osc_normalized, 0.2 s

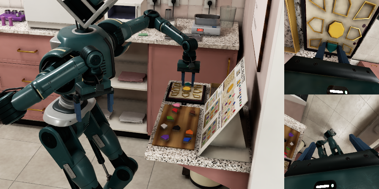R 255 -341 228, -1 0 -100, -55 -83 0, 110. L 384 395 36, 0 1 -100, -98 -18 -1, 37. Base. Camera 837 -1337 896, -33 82 -46, 93 38 0

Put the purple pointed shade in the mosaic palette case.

[0.000, 0.000, 0.000, 0.000, 0.000, 0.000, -1.00, 0.000, -0.006, 0.043, 0.000, 0.000, 0.000, 0.33, 0.000, 0.000, 0.000]
